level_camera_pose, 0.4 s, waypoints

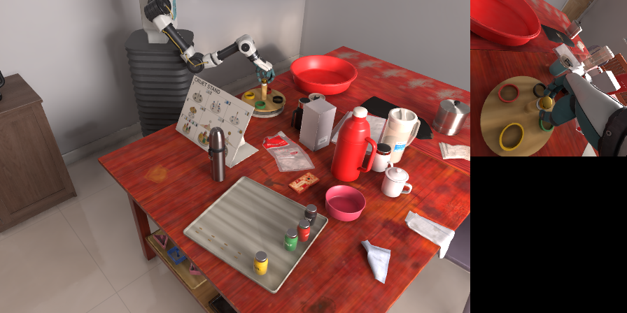R 159 954 1800, -1 100 -1, 99 0 -15, 35, tips 15 22 124, 24 71 126, 6 71 125, -10 41 64, -21 39 59. Base. Camera 1124, 0 64 77, 100 0 0
R540738700499600499599500485035t500500500i500500500m500500500r500500500l500500500 B500500500

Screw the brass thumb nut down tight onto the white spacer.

R540739700500600500572500569035m500499500r500500502
